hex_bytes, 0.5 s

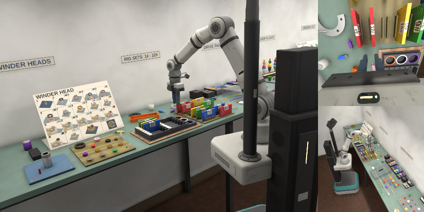R 69 424 1481, -1 100 -1, 56 0 -83, 21. Base. Camera 509, -2 28 96, 100 8 0

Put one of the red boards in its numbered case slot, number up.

B5F66E813800800800CF6800800800
